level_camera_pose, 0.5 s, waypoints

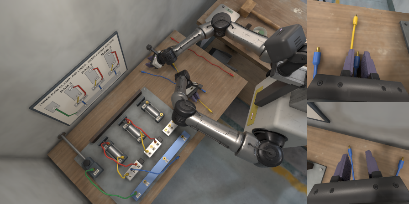R -22 1072 613, -65 73 20, 29 0 96, 35. L 273 1148 392, 55 57 -61, -75 1 -66, 19. Base. Camera 1170, 0 95 31, 100 0 0
R494768403435573520529500596035 L568787348555557439425501434019 B500500500

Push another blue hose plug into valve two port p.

L568788348554558439425500434000
